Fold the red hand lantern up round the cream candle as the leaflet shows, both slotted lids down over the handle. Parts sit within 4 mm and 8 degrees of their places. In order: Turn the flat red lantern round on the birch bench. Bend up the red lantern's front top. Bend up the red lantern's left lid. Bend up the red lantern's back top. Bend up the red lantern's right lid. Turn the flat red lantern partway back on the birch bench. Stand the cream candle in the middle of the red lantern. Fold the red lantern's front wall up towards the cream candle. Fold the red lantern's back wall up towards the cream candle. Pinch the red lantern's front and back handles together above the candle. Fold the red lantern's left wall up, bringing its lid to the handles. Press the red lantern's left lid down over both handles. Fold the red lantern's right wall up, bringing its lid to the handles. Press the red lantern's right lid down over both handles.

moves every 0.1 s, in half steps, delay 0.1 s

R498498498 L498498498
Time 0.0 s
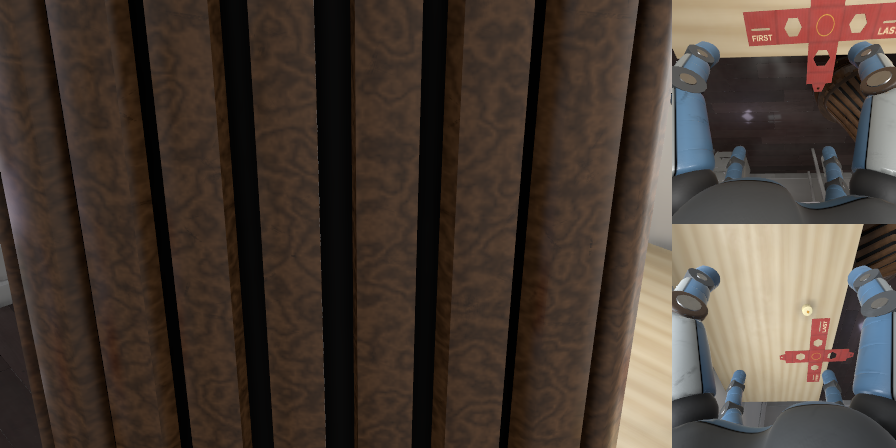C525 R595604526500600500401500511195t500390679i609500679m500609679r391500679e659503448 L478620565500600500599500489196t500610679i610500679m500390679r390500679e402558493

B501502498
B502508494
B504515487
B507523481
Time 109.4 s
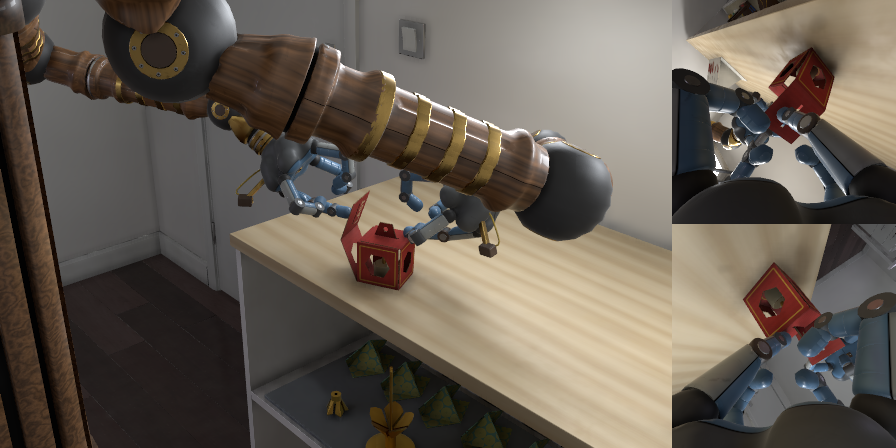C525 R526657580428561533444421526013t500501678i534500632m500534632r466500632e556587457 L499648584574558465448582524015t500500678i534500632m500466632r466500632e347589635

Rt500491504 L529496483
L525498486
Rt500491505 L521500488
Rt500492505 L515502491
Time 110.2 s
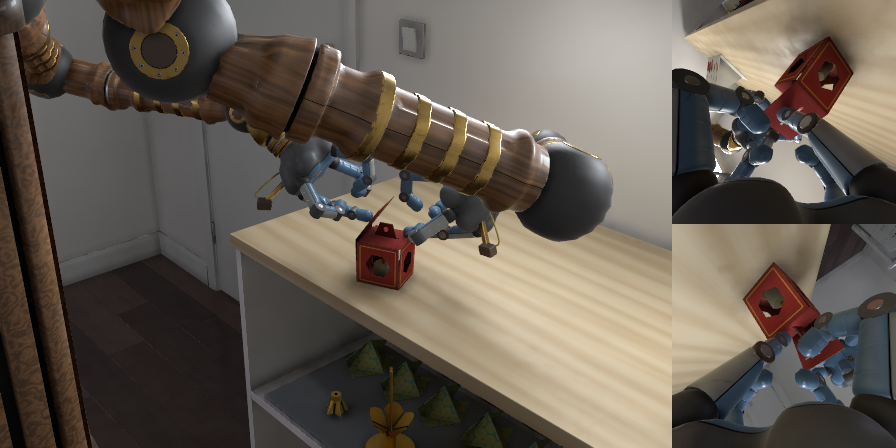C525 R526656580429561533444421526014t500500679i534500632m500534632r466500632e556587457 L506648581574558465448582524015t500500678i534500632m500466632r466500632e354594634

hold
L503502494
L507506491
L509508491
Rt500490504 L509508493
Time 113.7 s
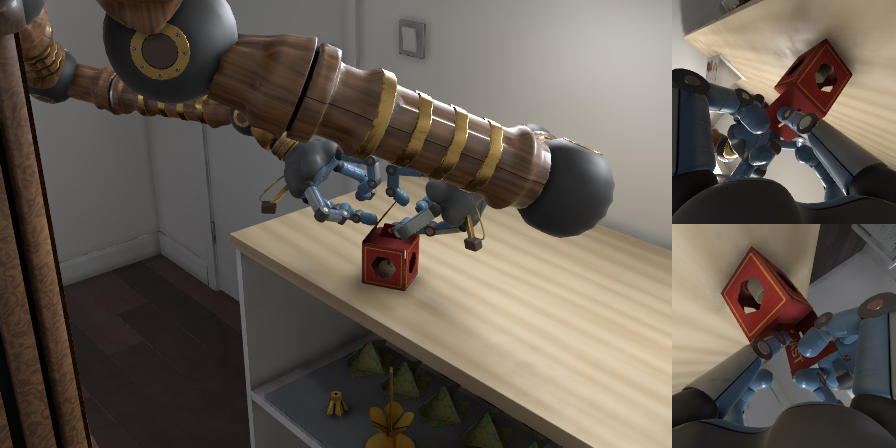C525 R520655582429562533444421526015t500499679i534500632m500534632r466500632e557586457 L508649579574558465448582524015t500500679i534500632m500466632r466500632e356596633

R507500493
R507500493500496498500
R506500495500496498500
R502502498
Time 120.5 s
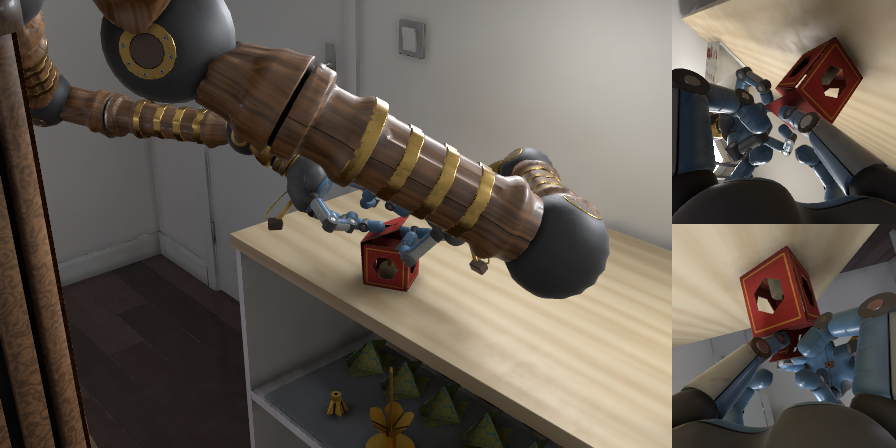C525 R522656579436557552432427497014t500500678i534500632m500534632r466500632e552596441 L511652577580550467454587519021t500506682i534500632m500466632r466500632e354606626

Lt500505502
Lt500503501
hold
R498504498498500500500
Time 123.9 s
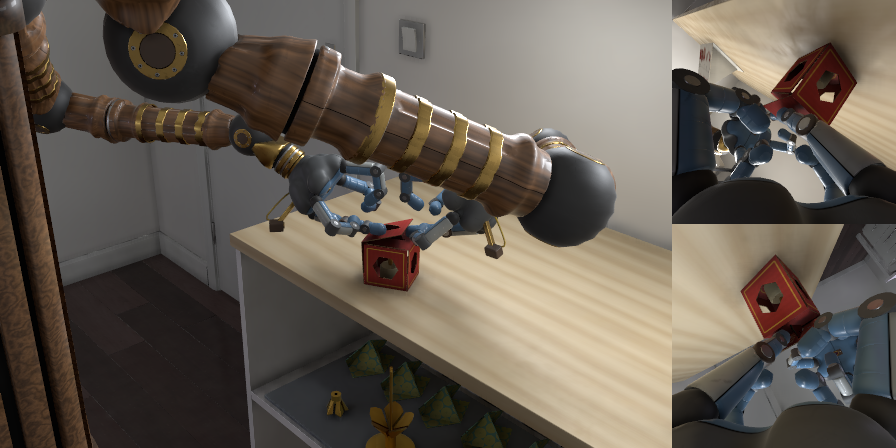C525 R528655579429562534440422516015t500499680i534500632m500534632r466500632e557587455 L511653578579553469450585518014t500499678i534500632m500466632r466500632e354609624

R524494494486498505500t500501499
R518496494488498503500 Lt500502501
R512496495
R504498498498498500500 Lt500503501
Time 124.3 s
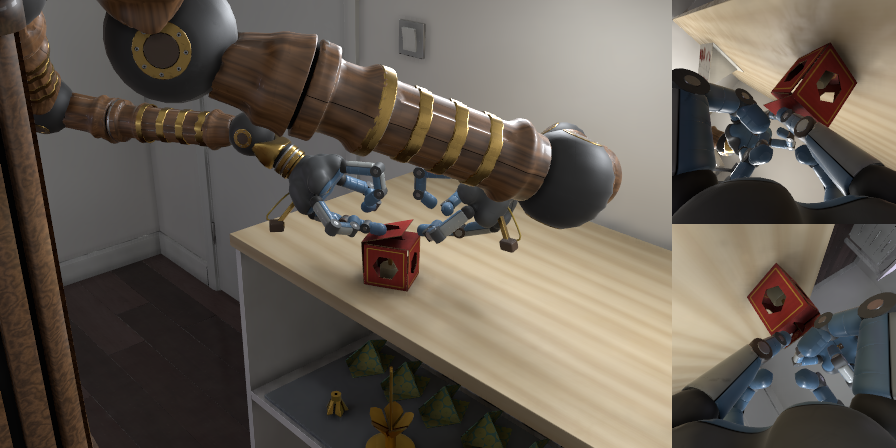C525 R533654578427562528442422521014t500500679i534500632m500534632r466500632e557584460 L511653578579553469450585518015t500500679i534500632m500466632r466500632e354609624

Lt500503501
R498498498500500500500 Lt500502500
hold
hold
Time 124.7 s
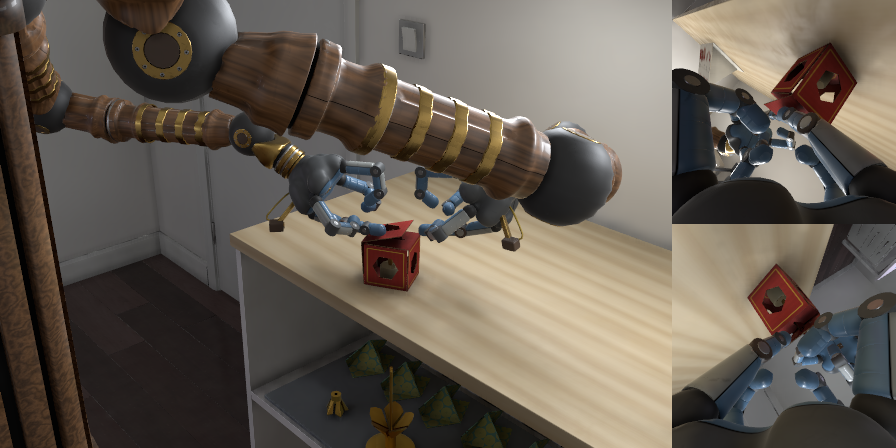C525 R533654578426562528442421521014t500500679i534500632m500534632r466500632e557584461 L511653577579553469450585518016t500501678i534500632m500466632r466500632e354609624

R500498500500498500500
R502498504500492500500 L500500498t500500501
R503498510500486500500 L500500498500500502500
R503498516500482500500 L502500498502500504500
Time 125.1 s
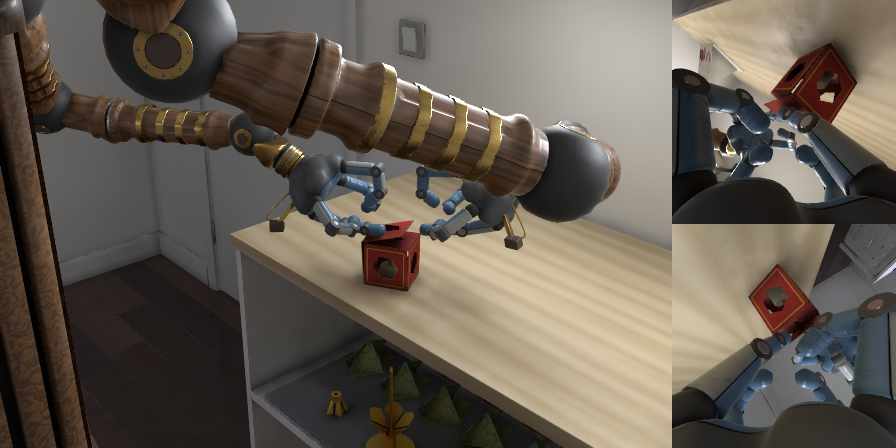C525 R534654579425562523441421518014t500500679i534500632m500534632r466500632e556584465 L511653577579553470450584518015t500500679i534500632m500466632r466500632e355608624

R506498518500478500500 L502500496
R506498518500478500500e484482584 L502502496500500502500
R504498518500478498500 L500502498500500502500
R506496518500478498500 L502500496502500502500
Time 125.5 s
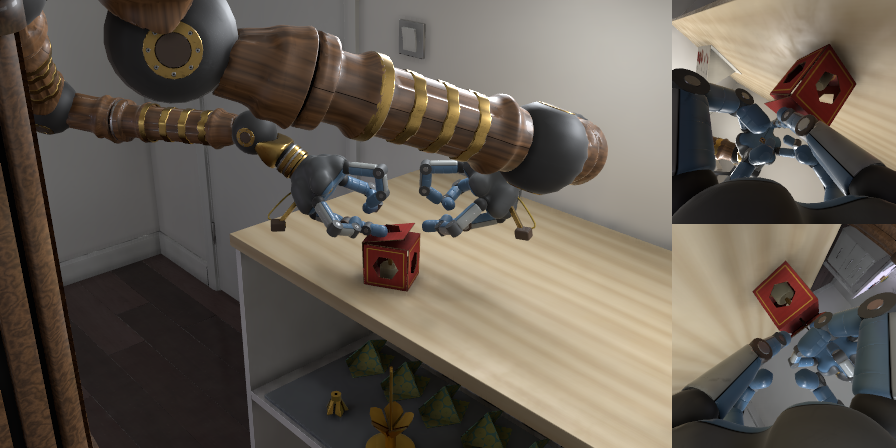C525 R535654583422562511439421508014t500500679i534500632m500534632r466500632e553580481 L512654577578555470448583519015t500500679i534500632m500466632r466500632e356609625

R506496518500478498500 L502498496502500502500
R506498518500478498500 L502500498500500504500
R503498514500480500500
R501498510500484500500 L502500498
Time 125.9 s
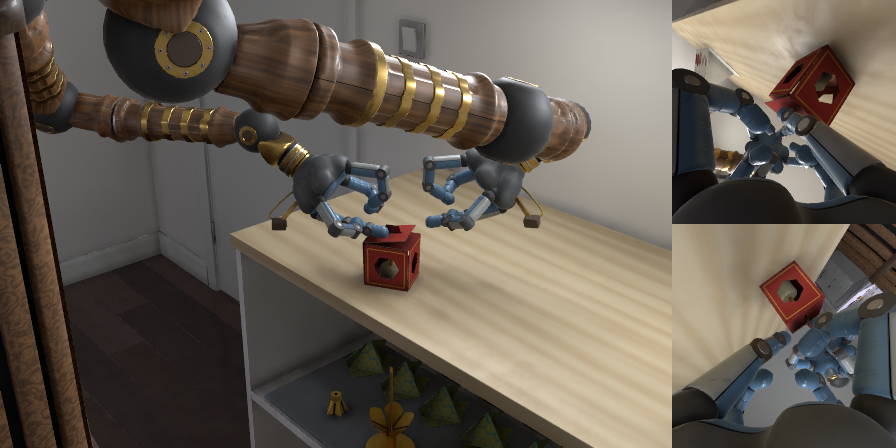C525 R537654586421562498438421498014t500500679i534500632m500534632r466500632e546578499 L512654577576557470446582520015t500500679i534500632m500466632r466500632e358609625

R500498504 L500500496502500500500
R498498498500496498500
L499498494
hold
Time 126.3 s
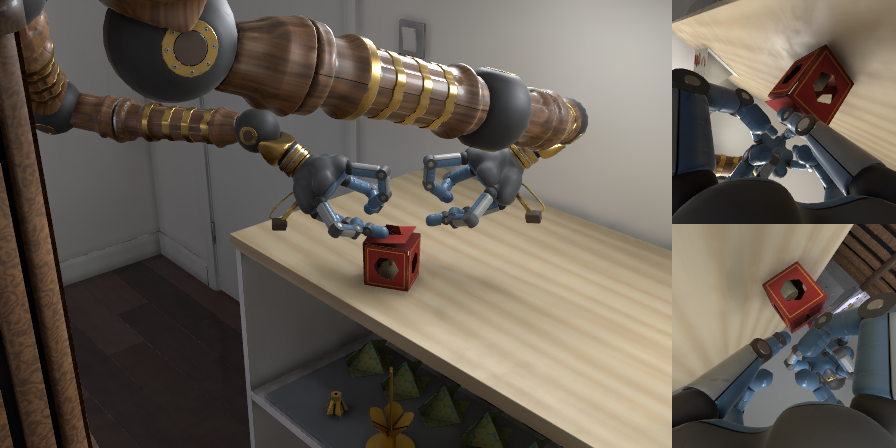C525 R537654587422562494438422495014t500500679i534500632m500534632r466500632e543577504 L512654577577557471446582520015t500500679i534500632m500466632r466500632e358609625

R500498496
Lt500501500
hold
R499496494
hold
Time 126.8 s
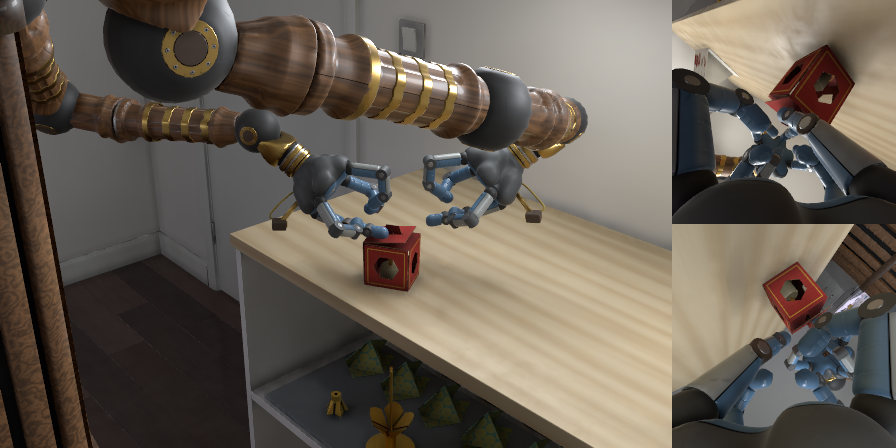C525 R537654587422562494438422495014t500500679i534500632m500534632r466500632e543577504 L512654577577557471446582520015t500500679i534500632m500466632r466500632e358609625

hold
hold
L500498498
hold
R498496496e499506506 Le509502511
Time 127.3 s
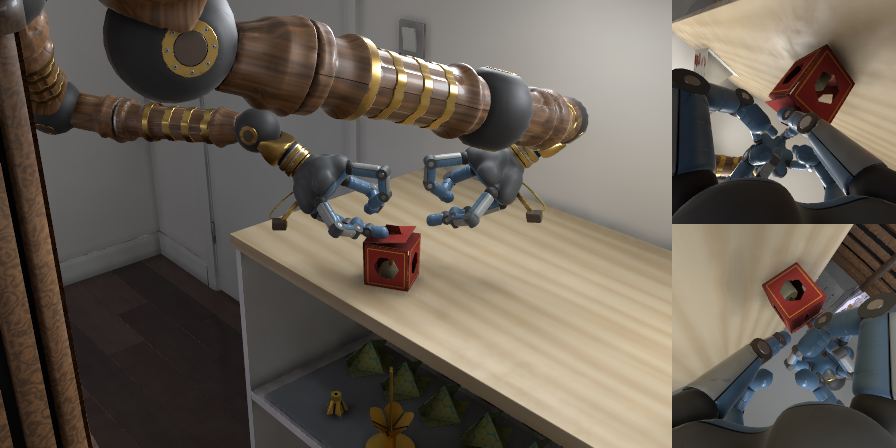C525 R537654587422562494438422495014t500500679i534500632m500534632r466500632e544577503 L512654577577557471446582520016t500501679i534500632m500466632r466500632e358609625

Re506512501 Le509512513
Re508518497 Lt500499500e509520513
Re506520499 Le509522511
Re504520500 Le509522511
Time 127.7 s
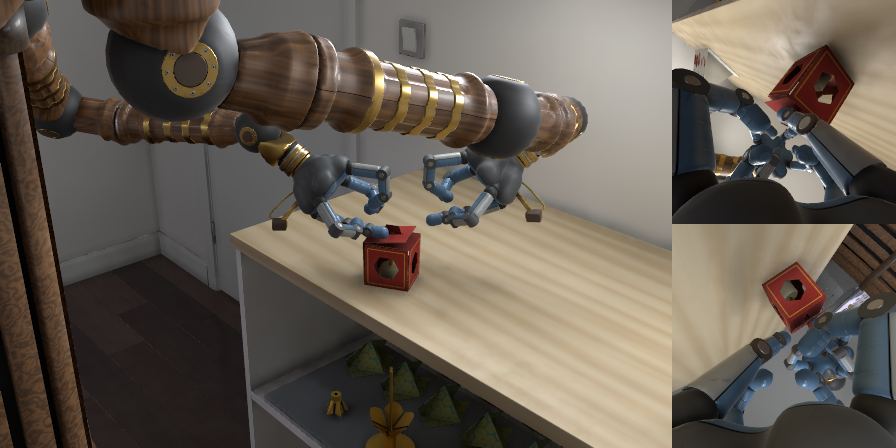C525 R537654587422562495438422495014t500500679i534500632m500534632r466500632e547580500 L512654577576557471446582520015t500500679i534500632m500466632r466500632e358613627

R498498496e502520502 Le509518511
Re499518506 Lt500501500e509514509
hold
Le506504503
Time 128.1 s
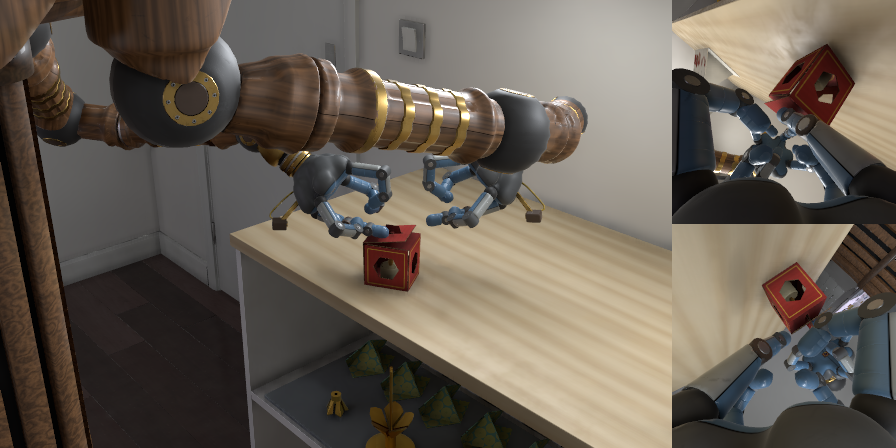C525 R537654587422562494438422495014t500500679i534500632m500534632r466500632e549583499 L512654577577557471446582520014t500499678i534500632m500466632r466500632e359616628

hold
Lt500501501
hold
hold
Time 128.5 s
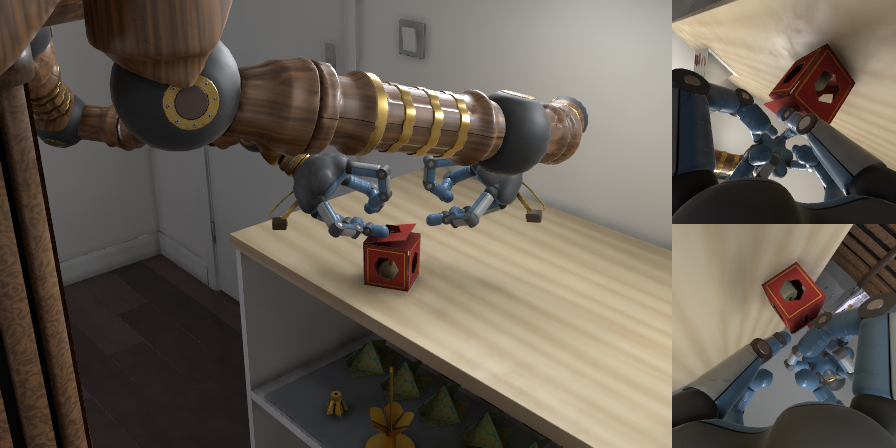C525 R537654587422562495438422495014t500500679i534500632m500534632r466500632e549584499 L512654577577557471446582520014t500499678i534500632m500466632r466500632e359617629

R492508499498502500500 L500502496
R486516503498502502500 L502504496t500502501
R482520506 L502504496
R478520506500498500500 L502504496
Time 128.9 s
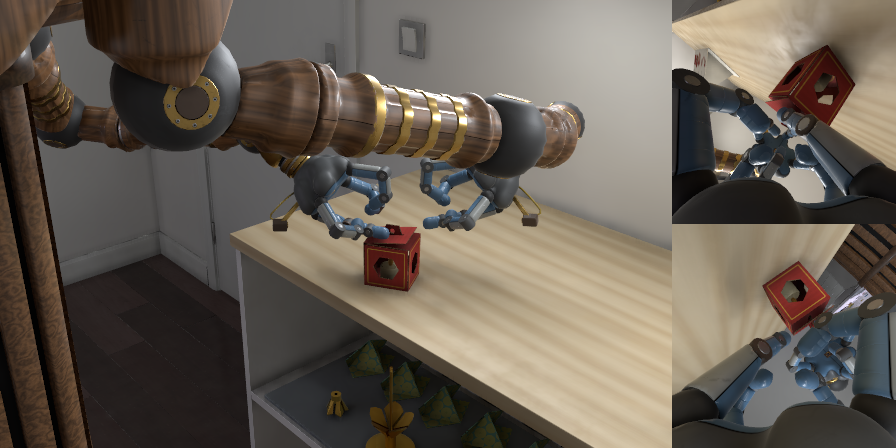C525 R535657588421561495439421496014t500500679i534500632m500534632r466500632e547586500 L513655577577557471446582520015t500500679i534500632m500466632r466500632e359617628

R472518503 L502504498
R470514499 L500504498
R474510496 L500504496
R478506496 L500504496
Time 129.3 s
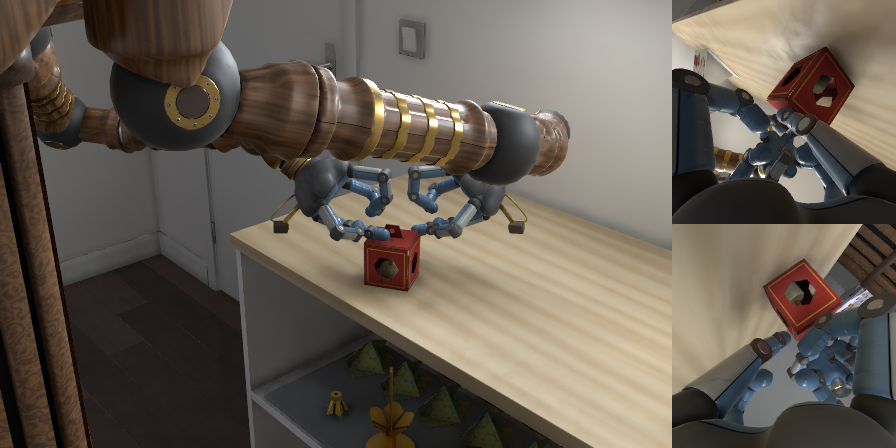C525 R529660589421562494439421496014t500500679i534500632m500534632r466500632e546588500 L513656577577557471446582520014t500499678i534500632m500466632r466500632e359618628

R483504494e500500500 L500504496
R487500493 L500504498t500504502
R493498495
R497498492 Lt500505503
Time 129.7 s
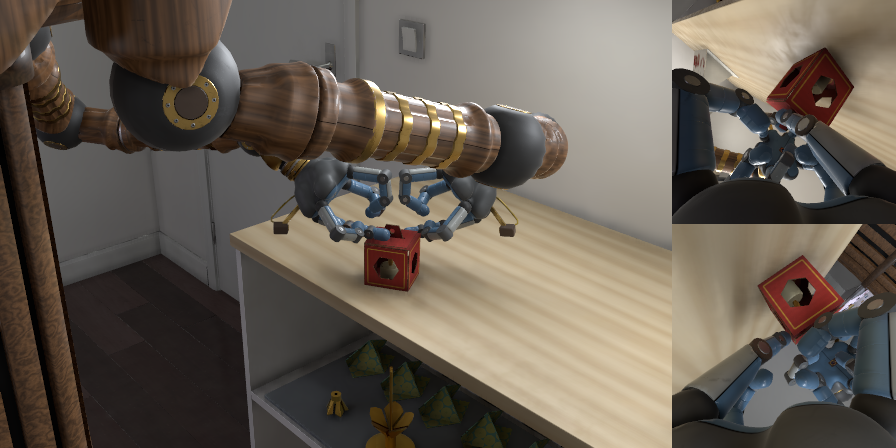C525 R526661588421562494439421496014t500500679i534500632m500534632r466500632e548588498 L513656577576557471446582520012t500497677i534500632m500466632r466500632e359618628

Lt500506503
R497498494 Lt500506503
Lt500507503
Lt500507504
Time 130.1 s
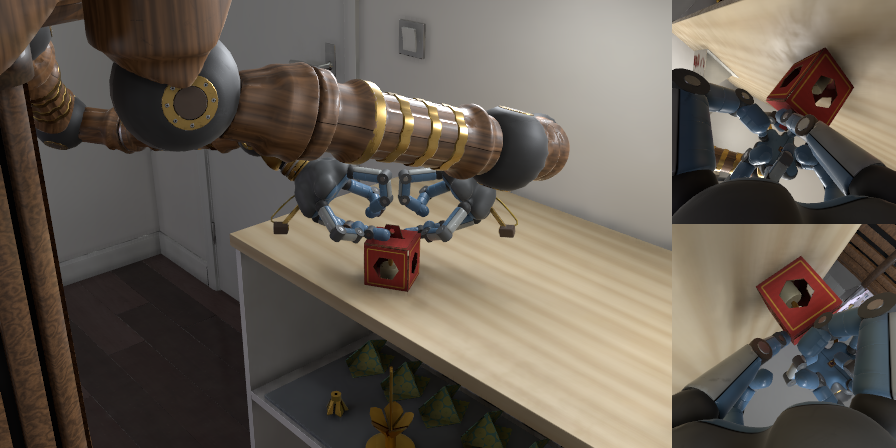C525 R526661588421562494439421496014t500500679i534500632m500534632r466500632e548588497 L513656577576557471446582520013t500498677i534500632m500466632r466500632e359618628

Lt500508504
Lt500508504
hold
Lt500508504
R502498500 Lt500508504
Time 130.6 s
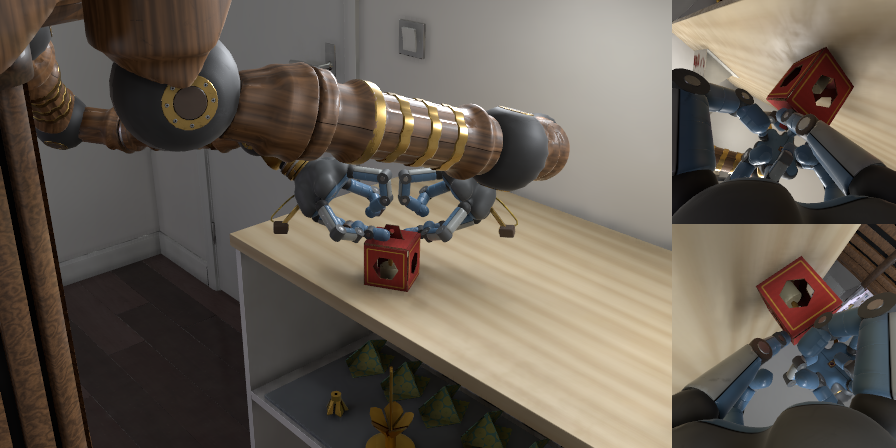C525 R526661588421561494439421496014t500500679i534500632m500534632r466500632e548588497 L513656577576557471446582520014t500499678i534500632m500466632r466500632e359618628

R508498503500502500500 L500502498
R518492504500504500500 L500496496t500509504
R530484501500506500500 L500492496
R537476493502508500500 L500486496500502500500
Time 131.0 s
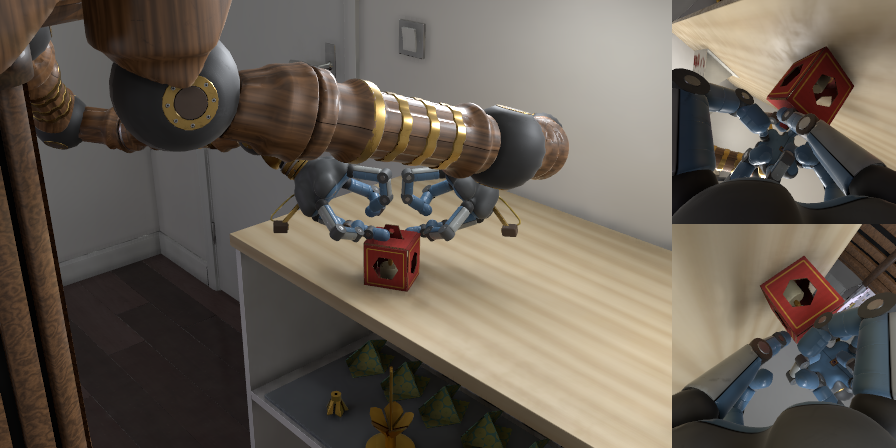C525 R529660589421561495439421497014t500500679i534500632m500534632r466500632e547588498 L513655577576557471446582520017t500502679i534500632m500466632r466500632e360618628

R541472484502512498500 L500482496t500506503
R540466476500516498500e526482459 L496474496t500500501
R539462470500518498500 L486466499t500494498
R539460466500518498500 L465468507502500504500t500493496
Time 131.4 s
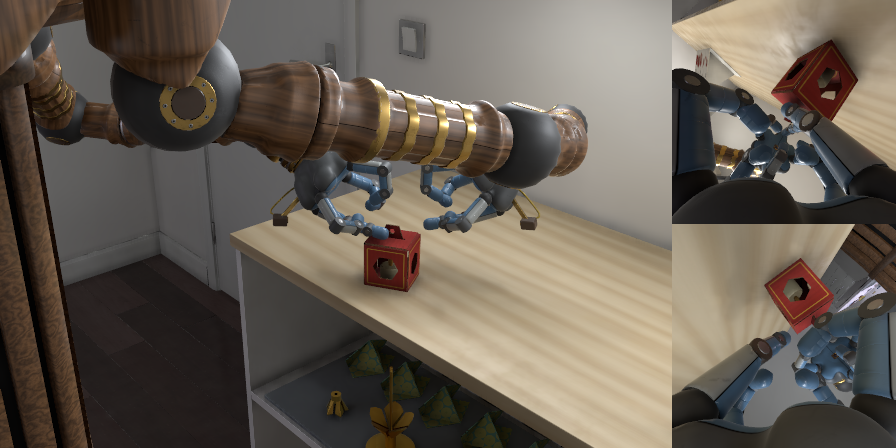C525 R538654586422562503438422503014t500500679i534500632m500534632r466500632e554584488 L512651577576558470446582521022t500507682i534500632m500466632r466500632e359615630

R537462466500518498500 L443472517503500508500
R537462470502518498500 L432474524503500508500t500498499
R535464471500516498500e518482452 L430476525503500508500
R526474478500512500500e511484471 L438480522503502508500
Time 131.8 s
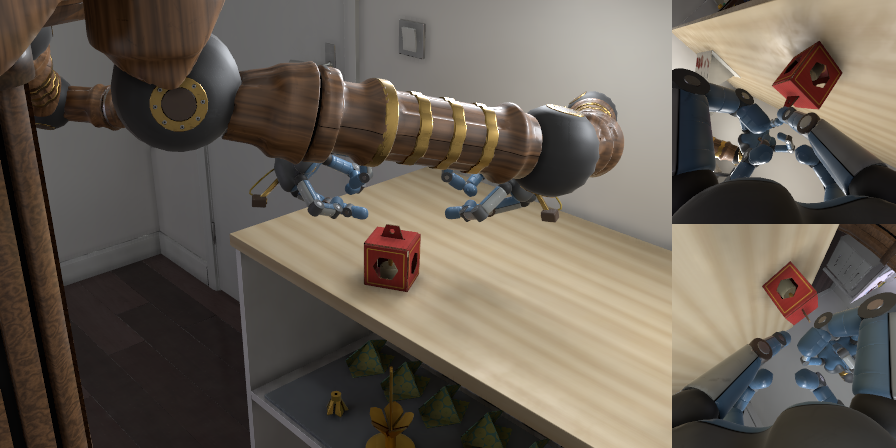C525 R547646580425564514437423512014t500500679i534500632m500534632r466500632e560581474 L500645581574562472443579522016t500500679i534500632m500466632r466500632e347605633

R513486487500506500500 L449484517503502506500
L471490511
hold
hold
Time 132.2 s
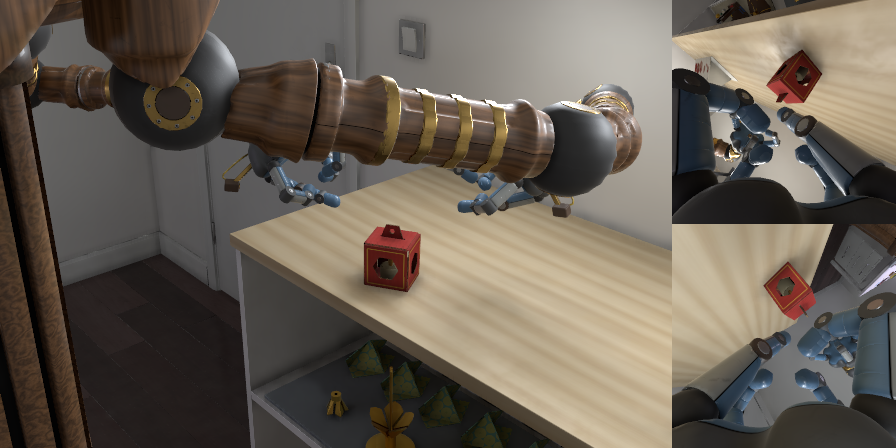C525 R550643578426564517437424515014t500500679i534500632m500534632r466500632e561580471 L491642585572564472440577523015t500500679i534500632m500466632r466500632e340599633

hold
hold
hold
hold
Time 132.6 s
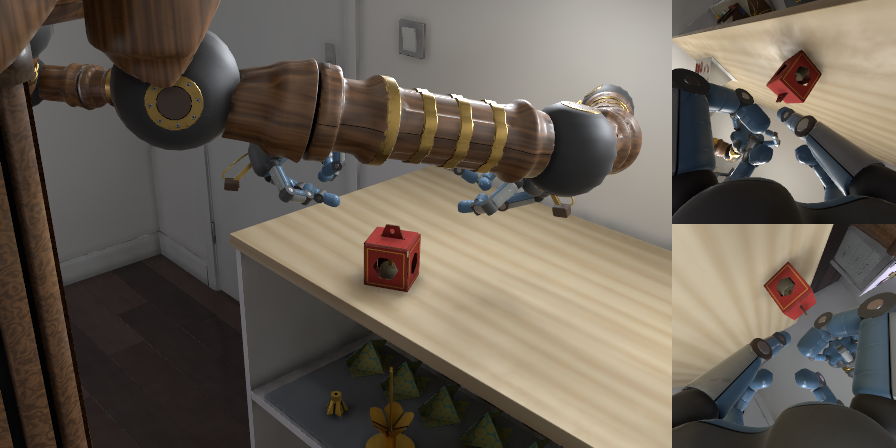C525 R550643578425564517437423515014t500500679i534500632m500534632r466500632e561580471 L491642585571564472440577524015t500500679i534500632m500466632r466500632e341599634

hold
hold
hold
hold
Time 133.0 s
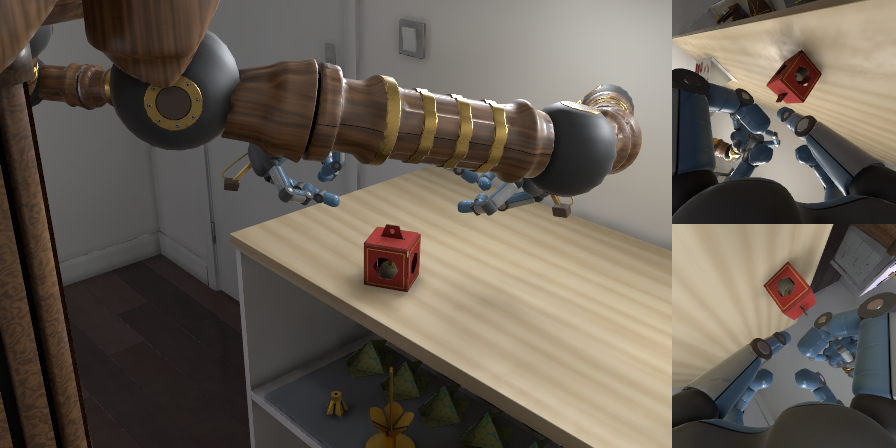C525 R550643578425564517437423515014t500500679i534500632m500534632r466500632e561580471 L491642585571564472440577524015t500500679i534500632m500466632r466500632e341599634

hold
hold
hold
hold
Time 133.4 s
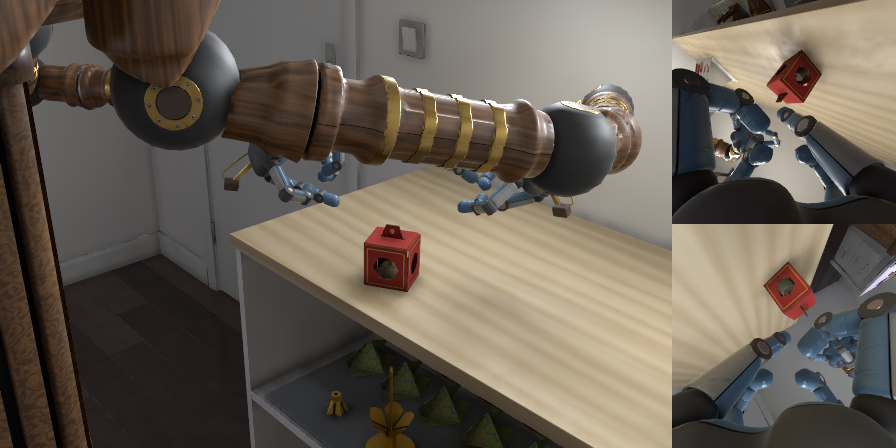C525 R550643578425564517437423515014t500500679i534500632m500534632r466500632e561580471 L491642585571564472440577524015t500500679i534500632m500466632r466500632e341599634

done
